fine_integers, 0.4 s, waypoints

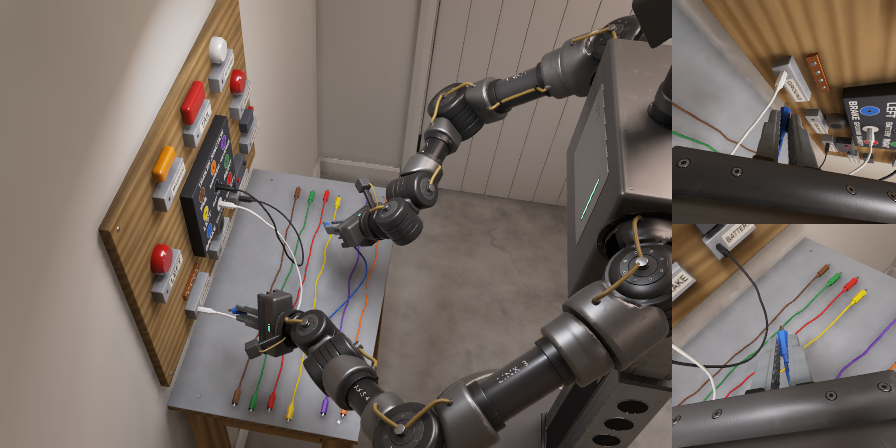R 570 -94 988, 69 -32 -65, -51 -85 -11, 11. L 692 185 1034, 79 -38 -48, 15 -63 76, 11. Base. Camera 389 861 2198, 11 -62 -78, -98 -20 1
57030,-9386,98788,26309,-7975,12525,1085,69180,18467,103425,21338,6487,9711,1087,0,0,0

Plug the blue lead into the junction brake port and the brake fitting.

59359,-270,106807,29126,-5492,13922,22,71127,12389,101812,18958,5471,8822,34,-13,0,0
